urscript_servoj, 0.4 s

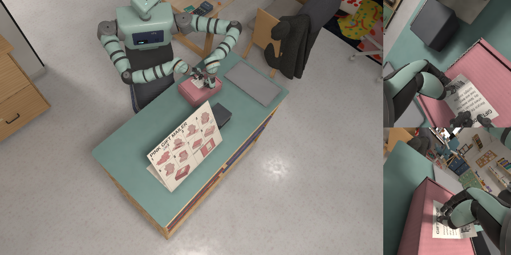R joints 90 5 -55 84 89 -72 20, 411 253 910, 0 17 -99, 2 99 17, 8, tips 13 29 104, 18 50 105, 4 50 105. L joints 93 86 -71 111 129 -105 111, 479 285 918, -46 -28 -84, -72 -45 54, 0, tips 12 -33 104, 17 -41 105, 3 -42 103. Torso joints 152. Base. Camera 1391 -71 2239, -44 14 -89, 22 98 5
servoj([1.5715, 0.0911, -0.9526, 1.4605, 1.5558, -1.2620, 0.3481]) # right
rq_move(229) # right
set_thumb([0.013, 0.029, 0.104]) # right
set_index([0.018, 0.050, 0.105]) # right
set_middle([0.004, 0.050, 0.105]) # right
servoj([1.6215, 1.4942, -1.2444, 1.9305, 2.2586, -1.8347, 1.9437]) # left
rq_move(255) # left
set_thumb([0.012, -0.033, 0.104]) # left
set_index([0.017, -0.041, 0.105]) # left
set_middle([0.003, -0.042, 0.103]) # left
set_torso([0.152])
set_base([0.000, 0.000, 0.0000])

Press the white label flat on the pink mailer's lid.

servoj([1.6108, 0.0470, -0.9179, 1.3116, 1.6023, -1.2498, 0.2363]) # right
rq_move(225) # right
set_thumb([0.013, 0.028, 0.104]) # right
set_index([0.018, 0.050, 0.106]) # right
set_middle([0.004, 0.050, 0.106]) # right
servoj([1.6244, 1.4949, -1.2444, 1.9339, 2.2603, -1.8369, 1.9481]) # left
set_thumb([0.013, -0.043, 0.100]) # left
set_index([0.017, -0.035, 0.102]) # left
set_middle([0.004, -0.038, 0.101]) # left
set_base([0.000, 0.000, 0.0005])
